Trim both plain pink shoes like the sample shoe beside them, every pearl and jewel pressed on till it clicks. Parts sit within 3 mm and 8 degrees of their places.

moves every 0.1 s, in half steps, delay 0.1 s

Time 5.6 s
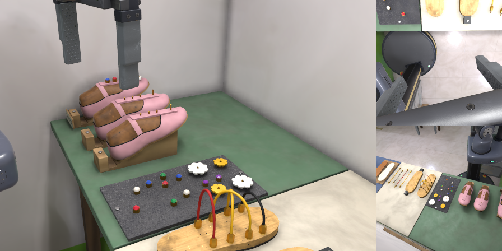C527 R470539360499600501569501428110e399462401

hold
R505504511500502500500
R512514528499506498500
R522524550499510498500
R531532571499512498500
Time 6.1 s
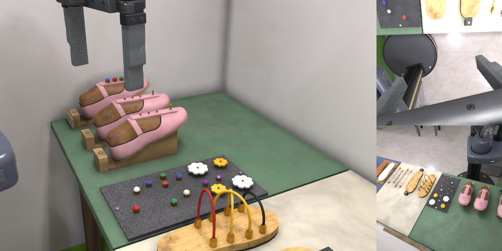C527 R472541364500600500567500426110e399462402

R536540582500514500500
R535542585500516500500
R536542582502516499500
R536542582502516499500
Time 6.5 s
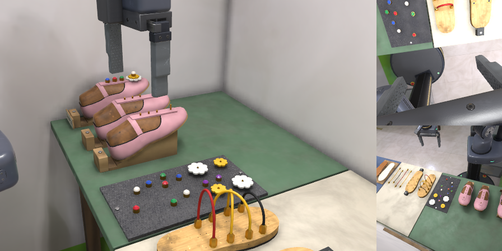C527 R481551384500600499557500418110e404462405

R536544582502516499500
R534544583502516499500
R533546581502516499500
R534548579502516499500
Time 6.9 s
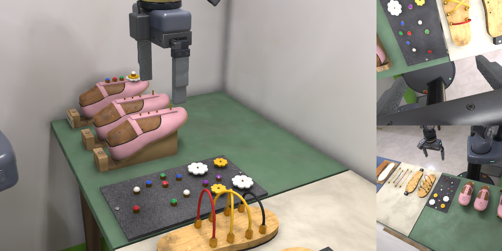C527 R488560400500600500548500412110e410464407

R532550577502516499500
R532554577502516499500
R532556573502516499500
R531560571500516500500
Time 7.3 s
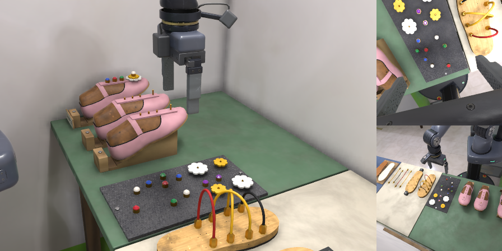C527 R496573419500600500535500406110e424470414

R529566568500516500500
R526570564502516499500
R521566553502514499500
R517560539502512499500
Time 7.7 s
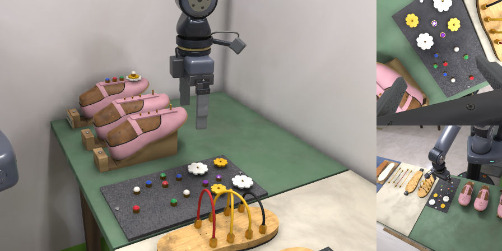C527 R501587432500600499524500403110e433476419

R510540522502508499500
R504516509
hold
hold
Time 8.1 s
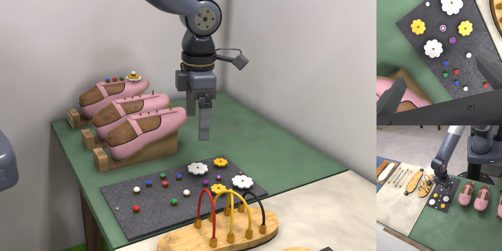C527 R503594436500600500520500402110e440481423

hold
hold
R496498498
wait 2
R500502500500500500460
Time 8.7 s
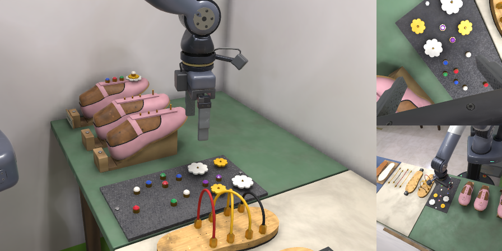C527 R503594436500600500520500402110e439480423

R501520504500504500460
R502544511500508500460
R506572516500510500460
R506590516500510500462
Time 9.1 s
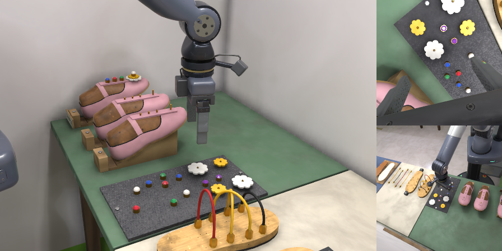C527 R504601438500600500516500401087e445486425

R504582509500508500500
R501560504502508499500
R498532501
hold
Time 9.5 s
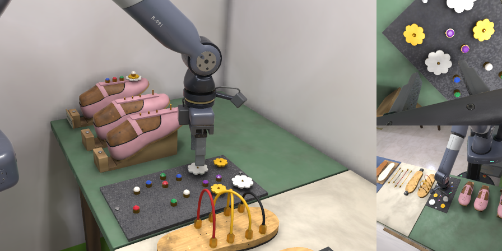C527 R504617439499600500509500400054e451493427

R499498498
hold
R500500500
R500508500
R500516500
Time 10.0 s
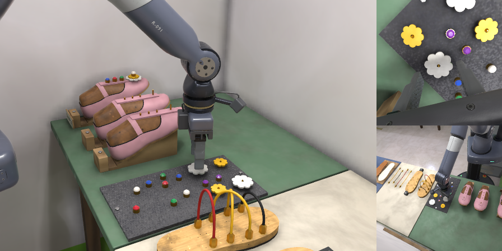C527 R504617439500600500509500400054e452494427

R500520500
R500520500
R500514500
R499506498
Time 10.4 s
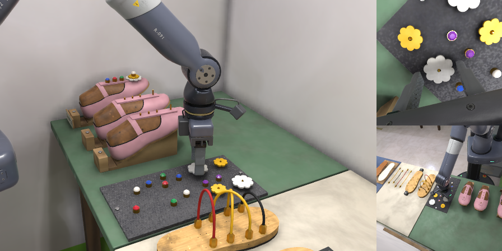C527 R505622440500600500509500400054e454496427

hold
hold
R497500499500502500484
hold
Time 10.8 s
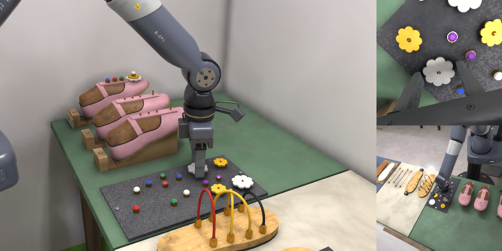C527 R505623439500600500509500400052e454497427

hold
R500498500
R500494500
R499480498
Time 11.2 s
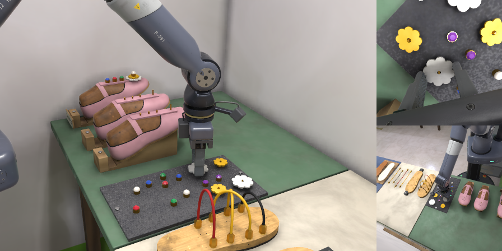C527 R505623440500600500508500400042e454497427

R497460499500500500495
R494432506
R488410515
R481406529
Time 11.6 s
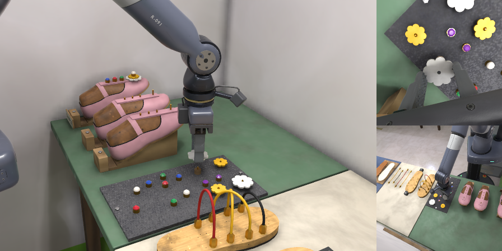C527 R504612441500600500508500400042e450492427

R471414543
R464428561
R457442572
R451462581
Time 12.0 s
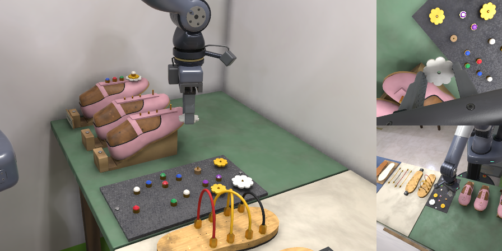C527 R498594452500600500508500400042e438481429

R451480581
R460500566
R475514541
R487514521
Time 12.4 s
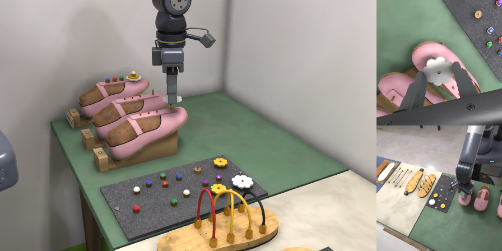C527 R488592468500600500508500400042e431478437

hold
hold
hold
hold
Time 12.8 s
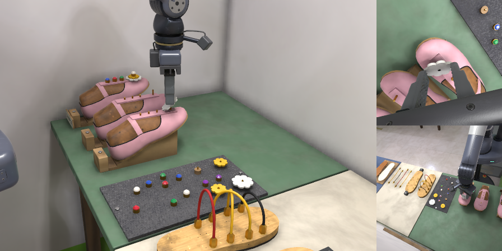C527 R488593469500600500508500400037e431479438

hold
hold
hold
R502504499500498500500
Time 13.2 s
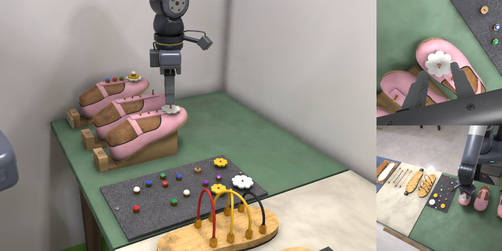C527 R488593469500600500508500400037e431479438

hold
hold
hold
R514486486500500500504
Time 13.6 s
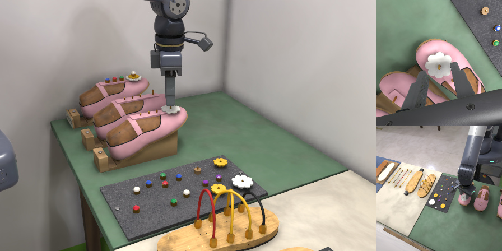C527 R488593469500600500509500400037e432479438

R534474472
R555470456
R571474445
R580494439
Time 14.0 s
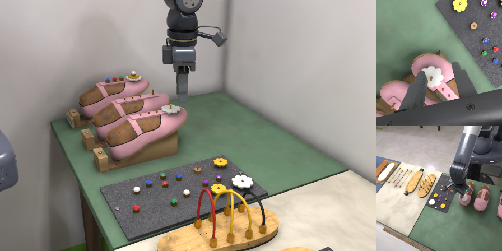C527 R500588460499600500509500400041e436480433

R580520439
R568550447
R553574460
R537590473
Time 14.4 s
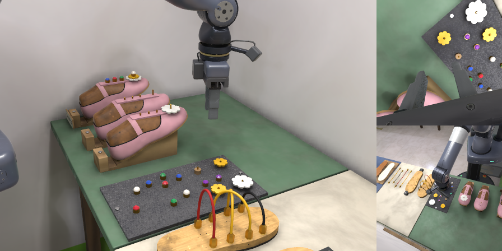C527 R513595450499600500509500400041e445487430

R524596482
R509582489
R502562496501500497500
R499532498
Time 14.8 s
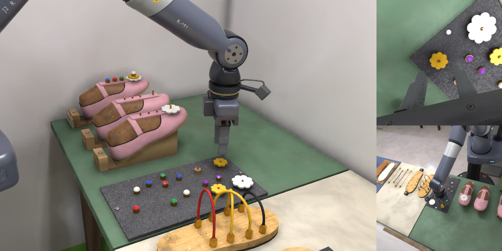C527 R518614447499600500509500400041e455500430

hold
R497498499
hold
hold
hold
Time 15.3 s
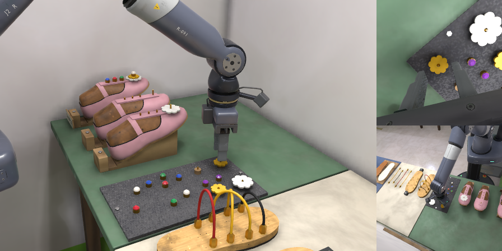C527 R518617446500600500509500400041e457502430

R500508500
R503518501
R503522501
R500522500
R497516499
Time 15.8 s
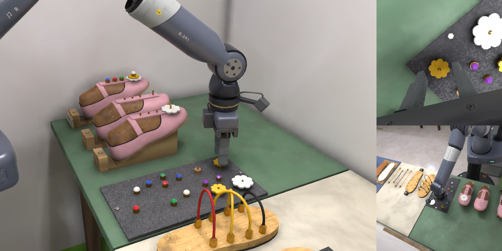C527 R519621447500600500509500400041e459505431

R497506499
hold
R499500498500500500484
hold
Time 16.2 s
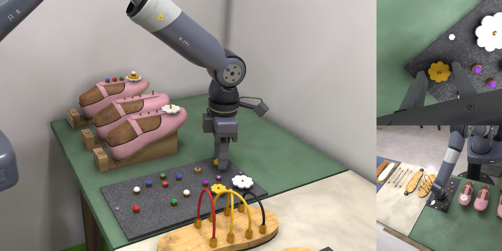C527 R519623447500600500509500400041e459506431

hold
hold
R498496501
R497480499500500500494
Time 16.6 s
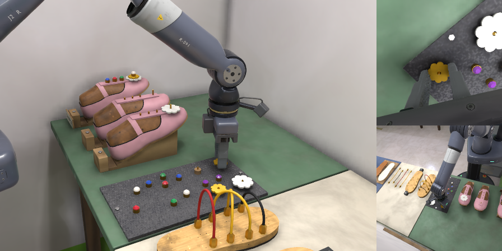C527 R519623447500600500509500400030e459506431

R497462499
R494438502500494500500
R487418506500486500500
R478408515500482500500
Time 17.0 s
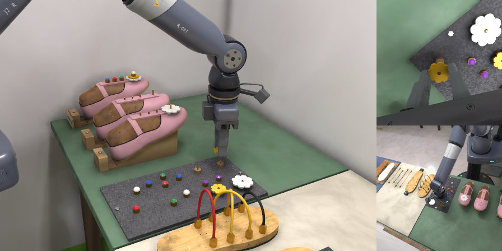C527 R518610448500600500514500401029e454498430

R467412522500482500500
R454422531500482500500
R443432541500482500500
R433448547498482501500
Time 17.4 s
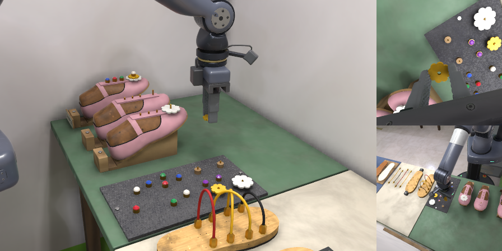C527 R510595453501600500526500404029e446488431

R426464552499482503500
R425486553501484502500
R429502552500484500500
R448518537500482500500
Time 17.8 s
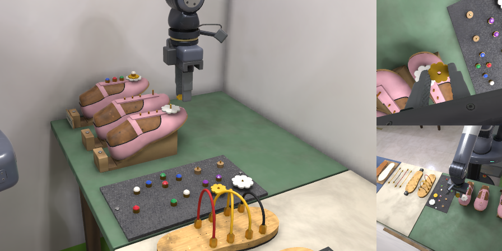C527 R494589465500600500539500408029e434480434

R468528521500482500500
R487520509
hold
hold
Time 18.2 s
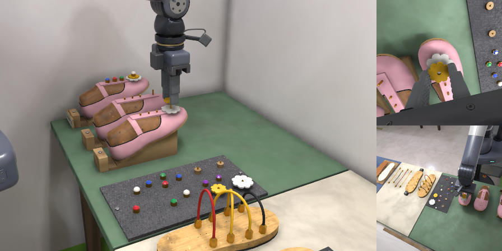C527 R488593469500600500548500412029e432479438

hold
R499504498
R499508498
R499510498
R499510498
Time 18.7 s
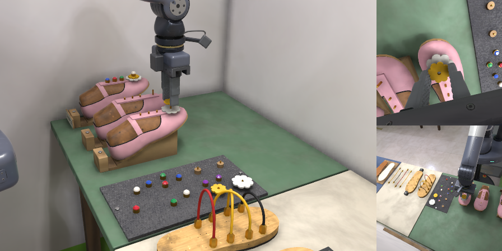C527 R488595469500600500547500412029e432480438

R499510498
R499508498
R500510500
R500508500
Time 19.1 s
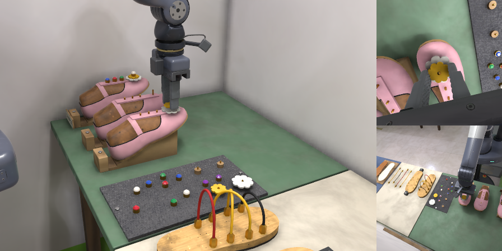C527 R488597469500600500547500412029e433480439

R500504500
hold
hold
R499498498503498501510
hold
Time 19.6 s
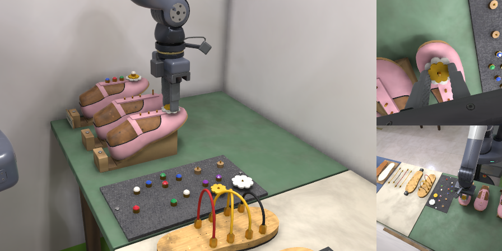C527 R488598469500600499547499412029e434481439

R499500498500500500500
hold
R499496498
R500476493
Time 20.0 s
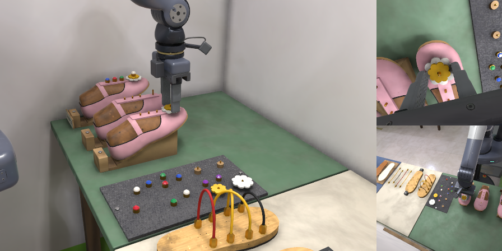C527 R488598469500600500548500412039e434481439

R503458479
R508458444
R516470410500500500485
R521490395
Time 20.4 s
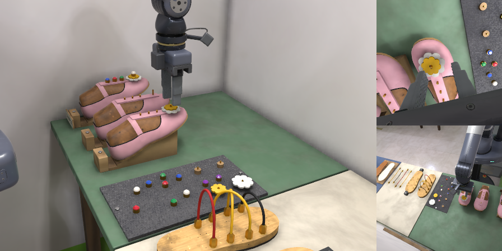C527 R490590461500600500548500412039e431476432

R520506390
R520520393
R517532397
R516548405
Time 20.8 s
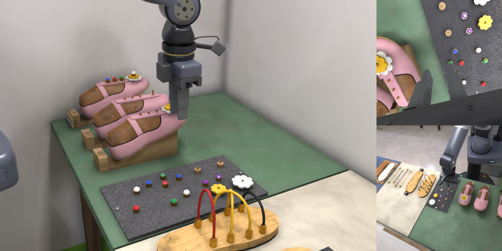C527 R494592440500600501548501412024e433476424

R515562415
R514578428
R509588446
R506580469
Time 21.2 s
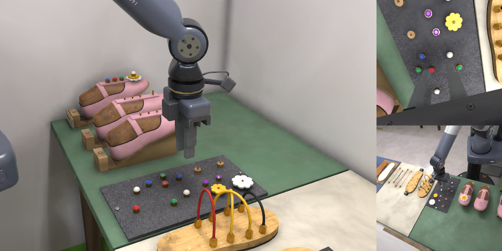C527 R498608420500600501548501412024e446485415

R503562486
R499534496
R499510498
hold
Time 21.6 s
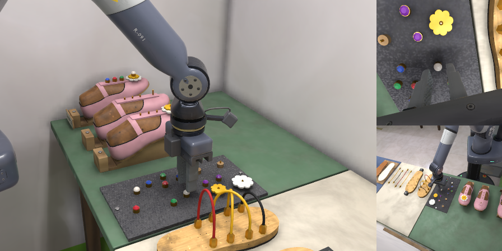C527 R498619417500600501548501412024e451490414

hold
R497508502
R495518503
R497522502
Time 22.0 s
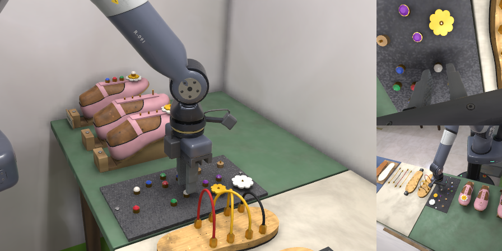C527 R498621417500600501548501412024e452491414

R500520500
R500514500
R500508500
hold
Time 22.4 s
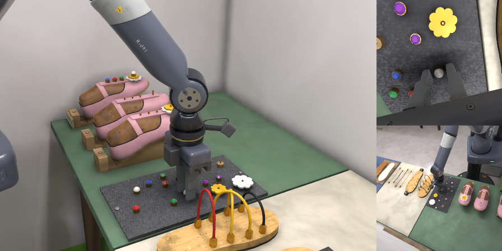C527 R498625417500600501548501412024e453494414

hold
R497498499500502500476
hold
hold
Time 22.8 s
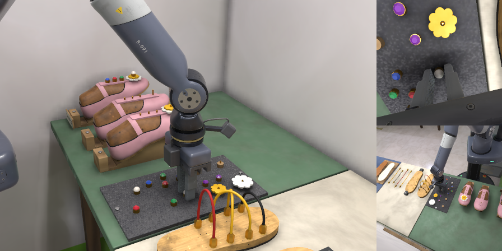C527 R498625417500600501547501412015e454494414

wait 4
R500498500
R500492500
R498476501
R497456502
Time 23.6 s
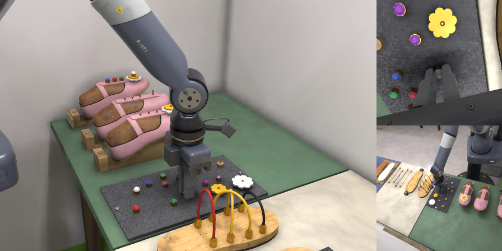C527 R498624417500600501547501412013e453493414

R496434508
R495416518
R492414534
R489420551
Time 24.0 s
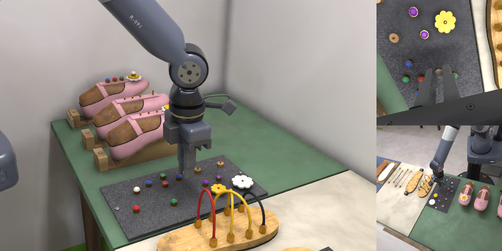C527 R498608420500600500547500412013e443482416

R487430567
R484444576
R484456583
R483464589
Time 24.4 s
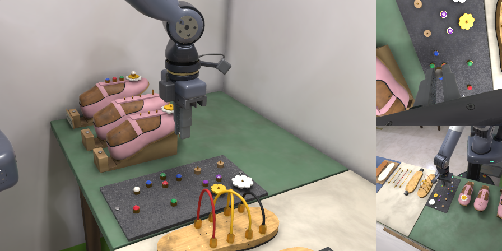C527 R495594435500600500547500412013e434476423

R482476592
R482484594
R482492594
R483502589
